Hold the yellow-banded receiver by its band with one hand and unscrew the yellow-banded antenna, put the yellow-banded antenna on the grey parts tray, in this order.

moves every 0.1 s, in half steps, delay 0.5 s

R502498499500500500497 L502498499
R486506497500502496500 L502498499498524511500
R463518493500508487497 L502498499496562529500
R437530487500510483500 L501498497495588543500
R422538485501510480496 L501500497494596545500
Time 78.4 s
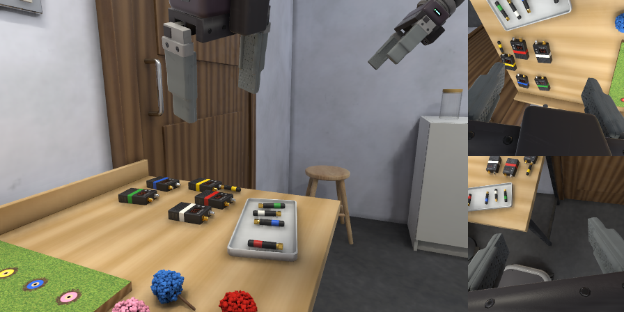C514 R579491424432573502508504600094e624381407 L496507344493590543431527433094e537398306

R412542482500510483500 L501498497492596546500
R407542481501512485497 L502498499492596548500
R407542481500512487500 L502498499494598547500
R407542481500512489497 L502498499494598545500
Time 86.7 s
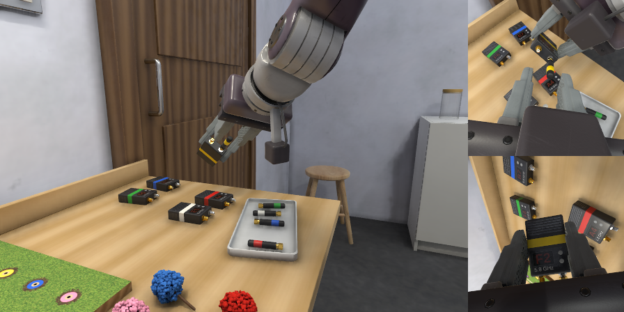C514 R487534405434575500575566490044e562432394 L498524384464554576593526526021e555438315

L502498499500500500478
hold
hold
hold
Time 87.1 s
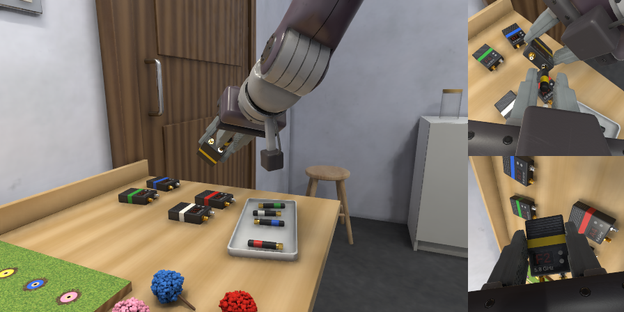C514 R487534405434575500575566490044e562432394 L497527388465553577594524526022e553442318

hold
hold
hold
L502498499516476464500
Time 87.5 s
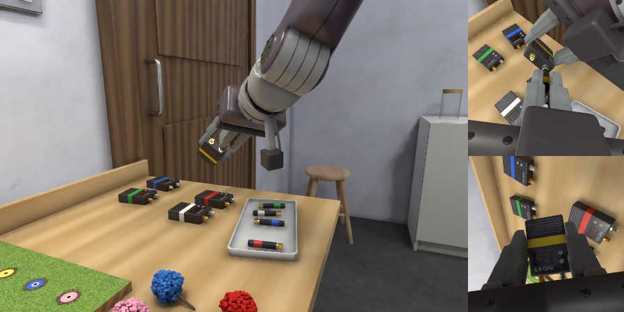C514 R487534405434575500575566490044e562432394 L497526388465553577594524526009e553442318

L502498499533452430500
L502498499541440412500
R502496499499500503500 L504498500541440412500
L504498500541440412500
L504500500541440412500
R501498497 L504500499541440412500
L504498499541440412500
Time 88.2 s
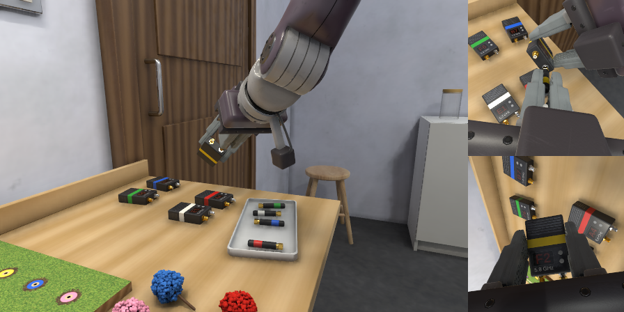C514 R487534405434575500575566490044e562432394 L497526388465553577590497543009e552441319

L504498500541442412500
L503498501543442411500
L503498501543442411500
L503498501542440414500
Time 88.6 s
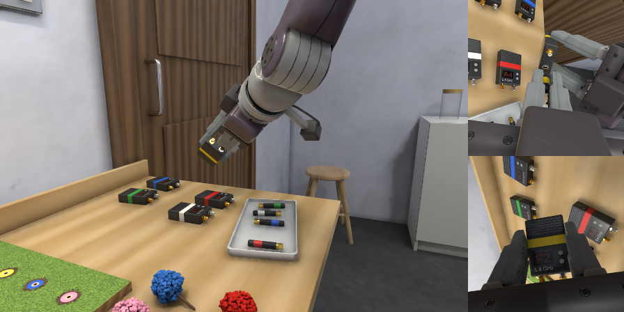C514 R487534405434575500574566490044e562432395 L497526388464553577542436564009e549438321

L503496501540440414500
L503496501541440412500
L503496501541440412500
L501496502541440412500
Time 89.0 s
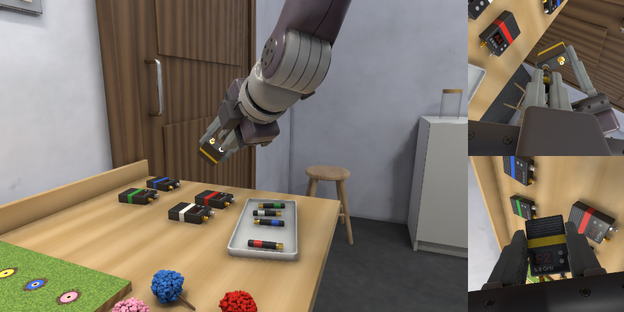C514 R487534405433575500574566490044e562432395 L497526388465553577467416543009e546436323

L501498502542440414500
L501498502542440414500
L503496501541440412500
L503496501541440412500
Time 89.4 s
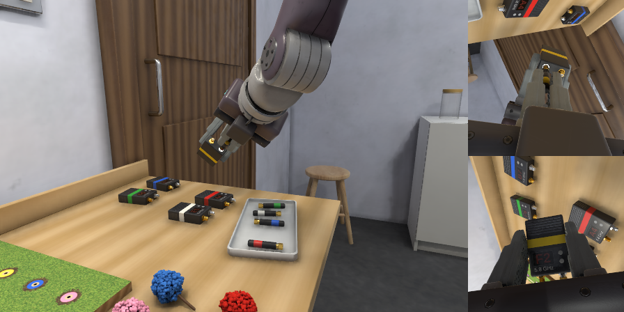C514 R487534405433575500574566489044e562432395 L497527388465553577413451494009e543434325

L501496502541440412500
L501496502541440412500
L501498502541440412500
L500498500541440412500
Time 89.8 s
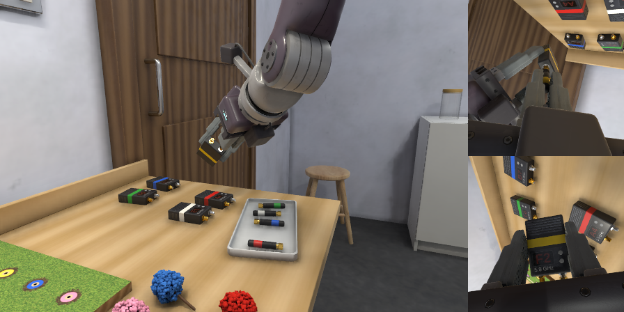C514 R487534405434575500574566489044e562432395 L497527388465553577415517450009e541433326

L500498500541440412500
L500498500542440414500
L502498499542440414500
L502498499539444417500
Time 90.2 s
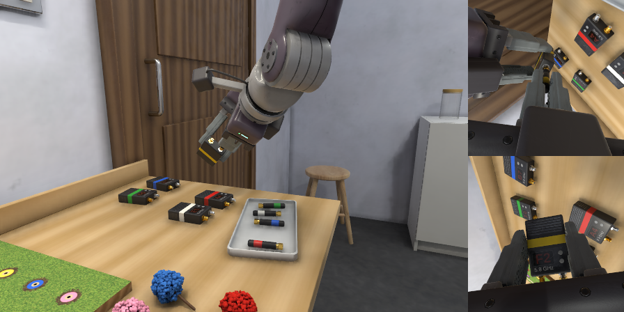C514 R487534405434575500574566489044e562432394 L497526388465553577473573437009e539432328

L502498499524464446500
hold
hold
hold
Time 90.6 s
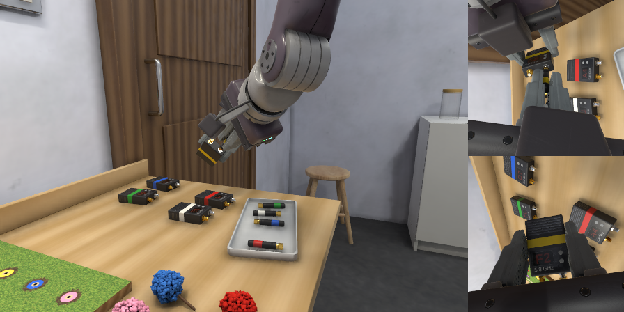C514 R487534405434575501574566489044e562432394 L497526388465553577547581466009e538431329

L502498499500500500510
L502498499500500500509
hold
hold
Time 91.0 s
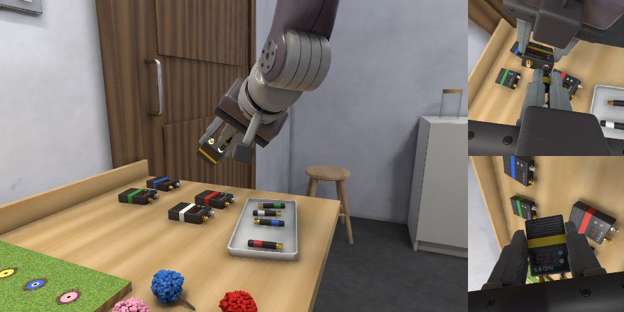C514 R487534405434575500574566489044e562432394 L497526388465553577581558496009e537431329

L502498499493514520500
L502498499476536554500
L502498499463554578500
L502498499460560588500
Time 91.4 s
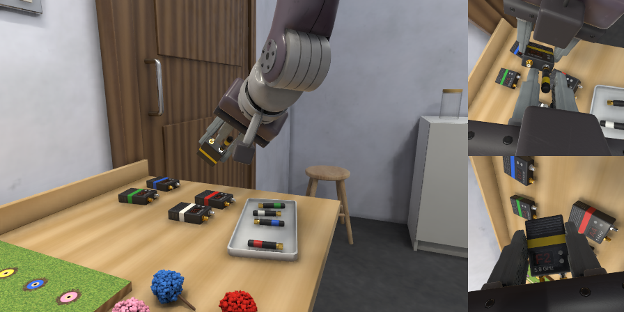C514 R487534405433575500574566489044e562432394 L497526388465553577581558496018e537431329

L502498499459562588500
L502498499459562588500
L502496499459560588500
L502498499459560590500
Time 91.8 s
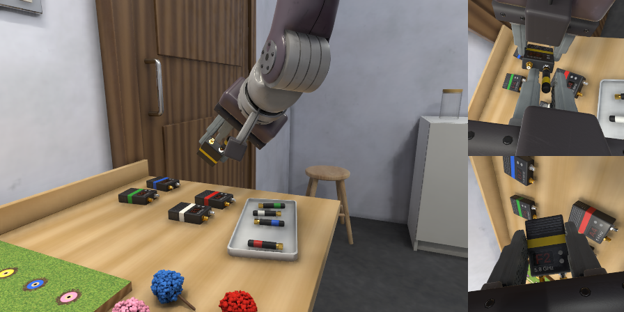C514 R487534405433575500574566489044e562432394 L497526388465553577569571483018e537431329

L502498499459562590500
L502498499459562588500
L502498499459560588500
L502498499459562588500
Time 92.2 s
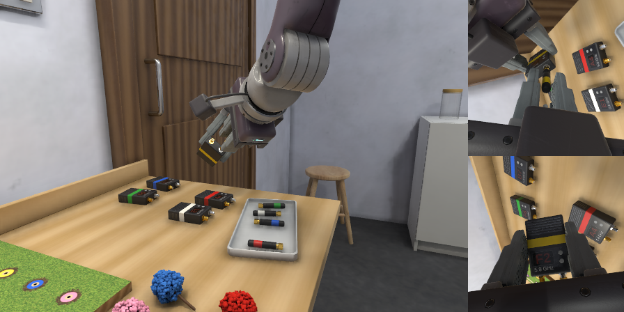C514 R487534405433575500574566489044e562432394 L497526389466553577500582443018e539432328

L502498499460562588500
L504498499460562588500
L504498499459560588500
L502496499459560590500
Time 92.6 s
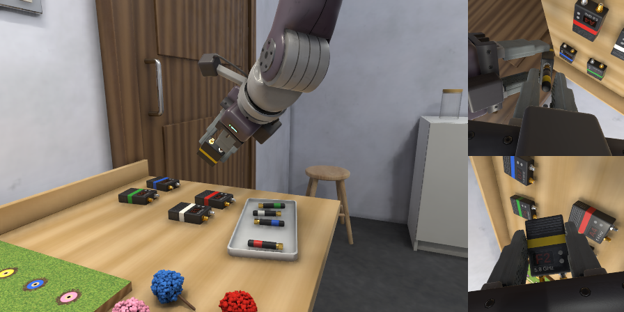C514 R487534405433575500574566489044e562432394 L497526388465553577431541441018e540433327

L502498499459562588500
L502498499459562588500
L502498499459560588500e505506496
L504498499459560588500
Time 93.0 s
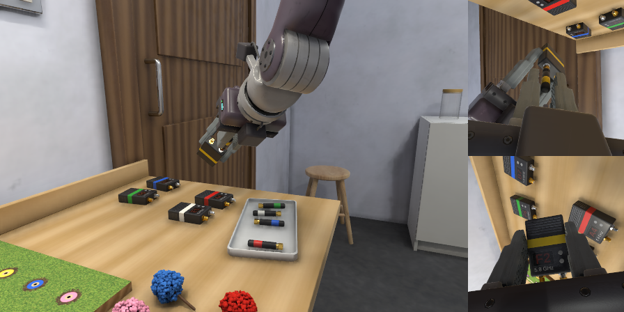C514 R487534405433575500574566489044e562432394 L497527389465553577407473477018e542434325

L502498499459562588500
L502498499459562588500
L502498499459562588500
L504498499459560588500
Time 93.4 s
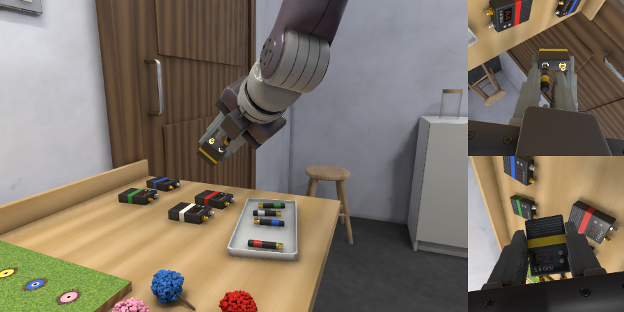C514 R487534405433575500574566489044e562432394 L497526389465553577444422528018e545435324

L502498499460560588500
L502498499459562588500
L501498497467548570500
L501498497484524536500
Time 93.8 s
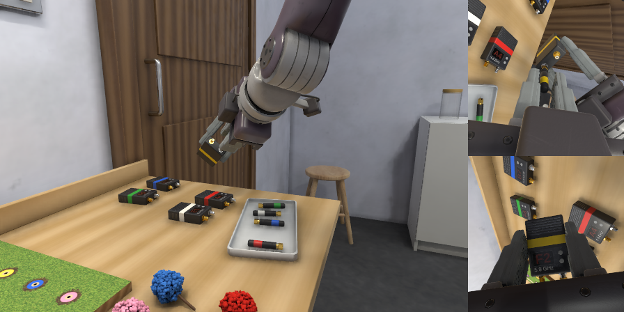C514 R487534405433575500574566489044e562432395 L497526389465553577518423561018e547437322

L502498499
hold
L502498499500500500482
L504498499
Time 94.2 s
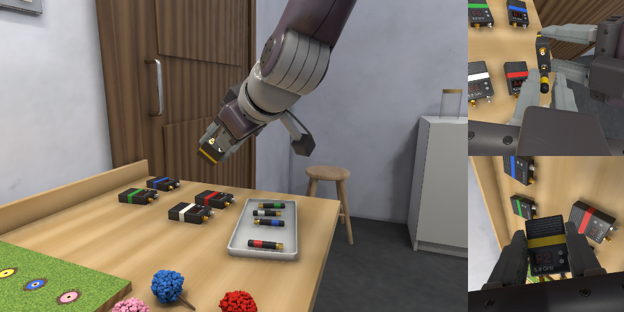C514 R487534405433575500574566489044e562432395 L497526389465553577580474554018e550439320

hold
hold
L502498499509486479500
L502498499525464448500
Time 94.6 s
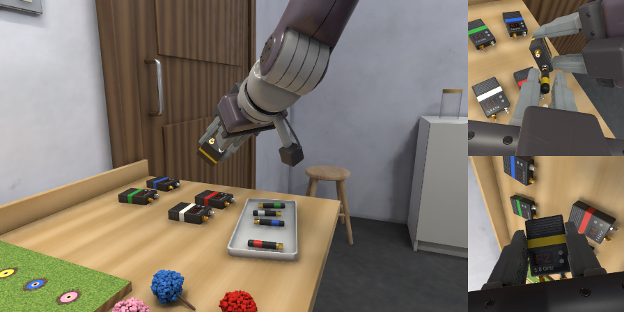C514 R487534405433575500574566489044e562432395 L497526389465553577588491546018e551440320

L502498499537446422500
L504498499540442414500
L504498500541442412500
L504498500541442412500
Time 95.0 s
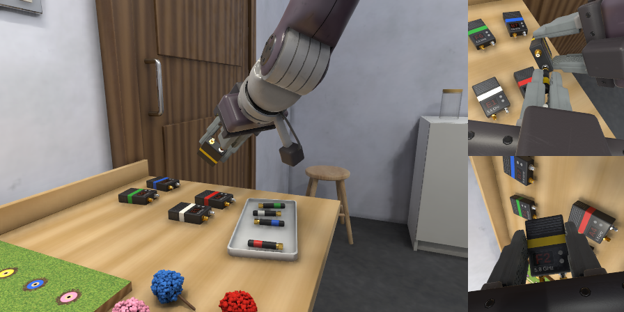C514 R487534405433575500574566489044e562432394 L497526388465553577588491546009e551440320

L503498501541440412500
L503498501542440414500
L503496501542442414500
L503496501542442414500
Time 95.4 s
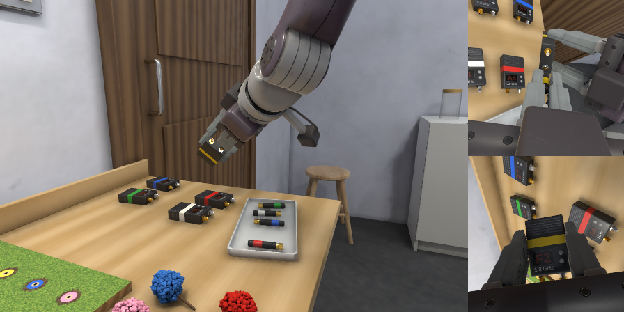C514 R487534405434575500574566489044e562432395 L497526388464553577553443563009e549438321

L503496501542440414500
L503498501542440414500
L503496501542442414500
L503496501542442414500
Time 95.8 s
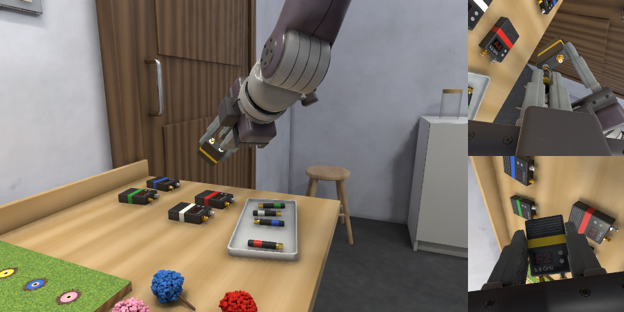C514 R487534405433575500574566490044e562432395 L497527388464553577479415549009e546436323

L503496501541440412500
L503496501541440412500
L501496502542440414500
L501496502540442414500
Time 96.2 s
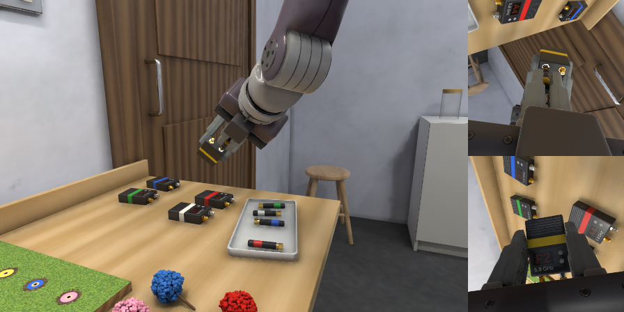C514 R487534405433575500574566489044e562432395 L497527388465553577419441503009e543434325

L501496502541442412500
L502496499541440412500
L502498499542440414500
L501496502542440414500
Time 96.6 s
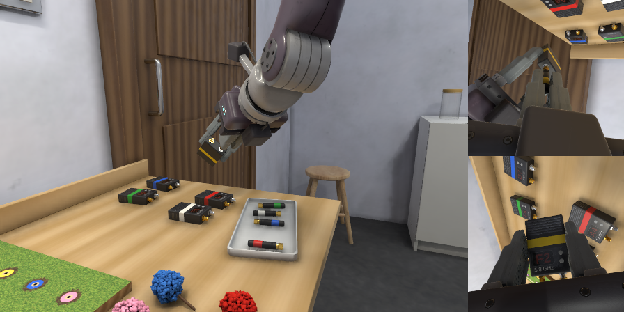C514 R487534405434575500574566489044e562432395 L497527388465553577411505455009e541433326

L501496502541440412500
L502496499541440412500
L502498499542442414500
L502498499542442414500
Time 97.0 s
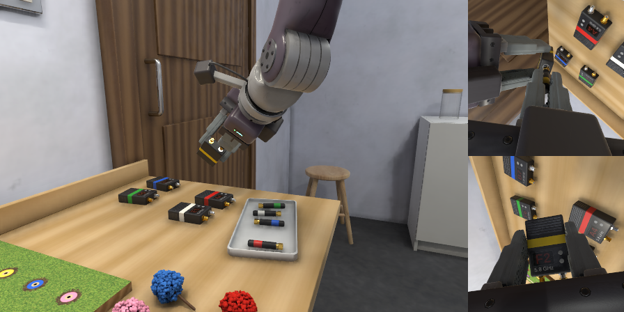C514 R487534405434575500574566489044e562432394 L497527388465553577459565436009e540432327

L502498499541440412500
L502498499540440412500
L502498499532454432500
L502498499517476466500
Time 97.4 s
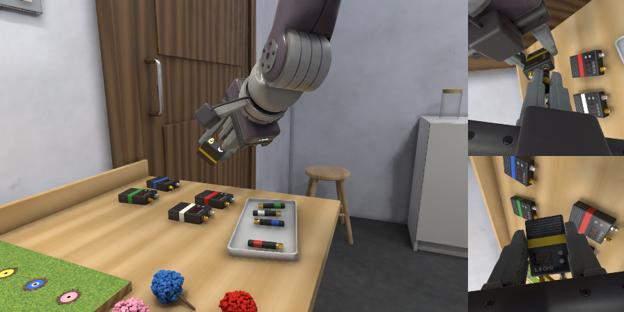C514 R487534405434575500574566489044e562432394 L497526388465553577534584458009e538431329

hold
hold
hold
hold
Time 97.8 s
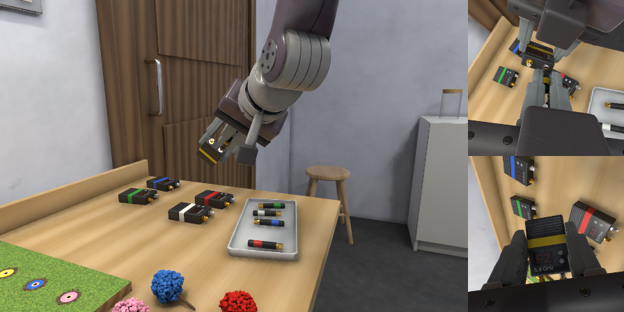C514 R487534405434575500574566489044e562432394 L497526388465553577587549506009e537431329

hold
R503496497
hold
hold
L502498499500500500510
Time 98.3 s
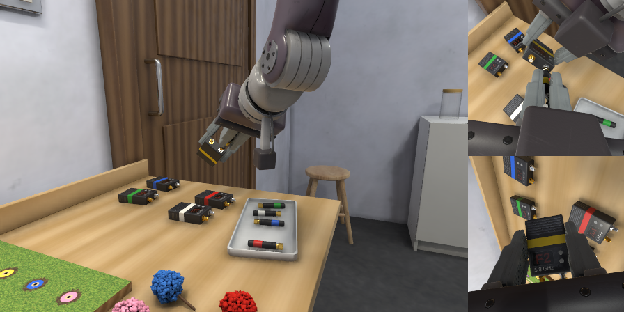C514 R487534405433575500574566489044e562432394 L497526388465553577592534519009e537431329

L503498501500500500509
hold
L502498499
L502498499492514518500
L502498499477536552500
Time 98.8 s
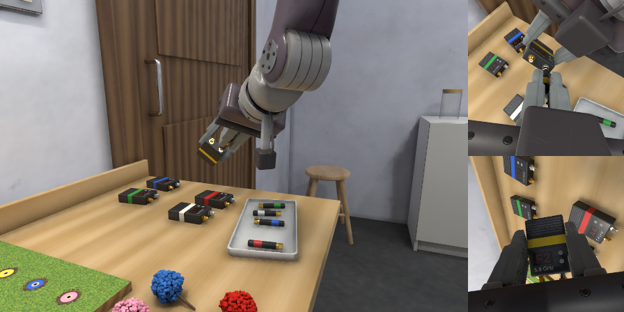C514 R487534405433575500574566489044e562432394 L497526388465553577592534519011e537431329

L501498497465554577500
L501498497460560586500
L502498499459560588500
L502498499459560588500
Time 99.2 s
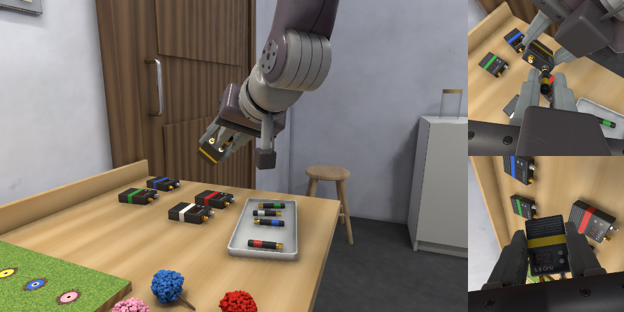C514 R487534405433575500574566489044e562432394 L497526389465553577592535518018e537431330

L502498499460560588500
L502498499460560588500
L502498499460560588500
L502498499459560588500
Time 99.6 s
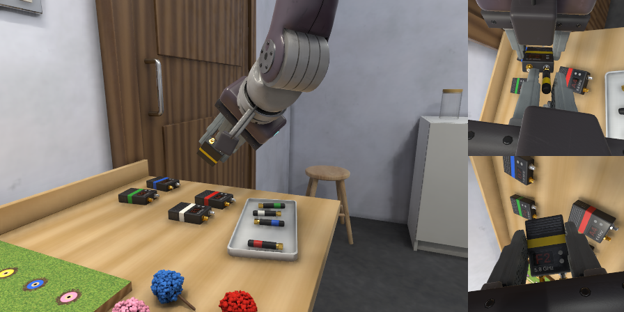C514 R487534405433575500574566489044e562432394 L497526388466553577559577473018e537431329

L502498499460560588500
L502498499460560588500
L502498499460560588500
L504498499459560588500
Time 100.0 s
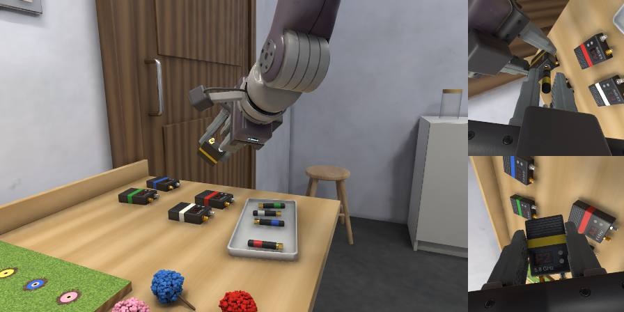C514 R487534405433575500574566489044e562432394 L497526389465553577486579440018e539432328

L502498499459560588500
L502498499460560586500
L502498499460560586500
L502498499460560588500
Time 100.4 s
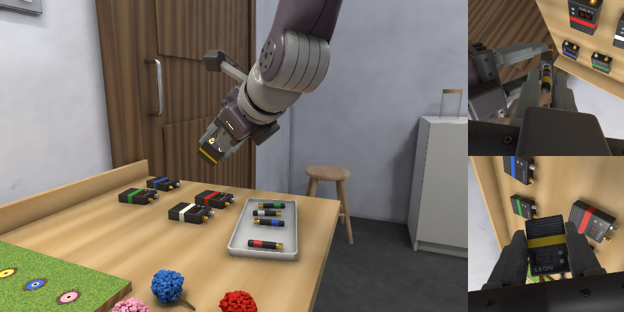C514 R487534405433575500574566489044e562432394 L497526389465553577423530444018e540433327

L504498499460560588500
L504498499460560588500
L502498499459560588500e505504496
L502498499458560586500
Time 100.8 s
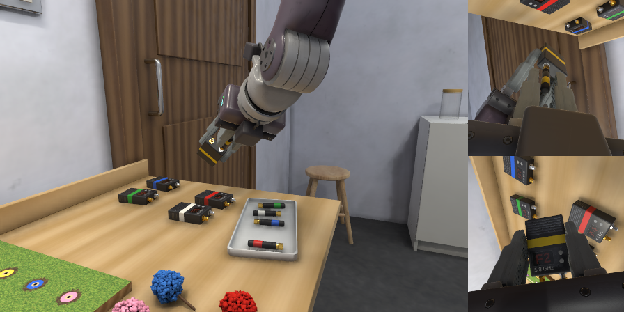C514 R487534405433575500574566489044e562432394 L497526389465553577408463484018e542434325

L502498499460560586500
L502498499460560588500
R502496499 L502496499459560588500
L504498499459560588500
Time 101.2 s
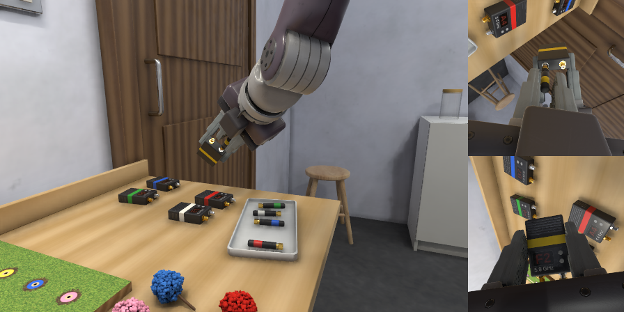C514 R487534405433575500574566489044e562432394 L497527388465553577453419534018e545435324

L504498499460560586500
L502498499460560586500
L502498499469548570500
L502498499484524536500
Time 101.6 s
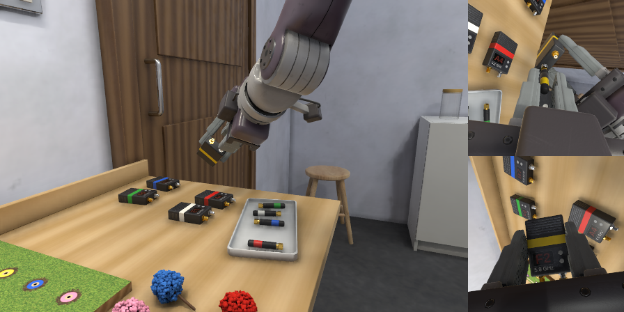C514 R487534405433575500574566489044e562432394 L497526389465553577527427562018e547437323

hold
hold
L502498499500500500482
hold
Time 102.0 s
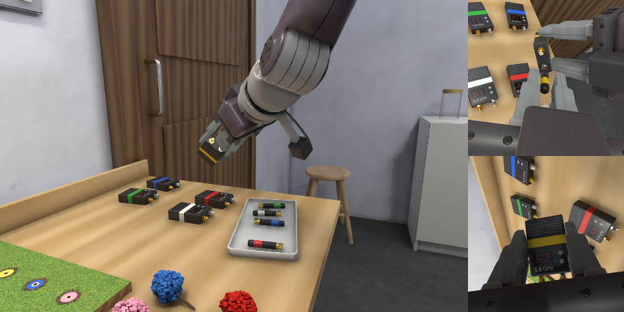C514 R487534405433575500574566489044e562432394 L497526389465553577584480551018e550439320

hold
hold
L502498499510486481500
L502498499525464448500
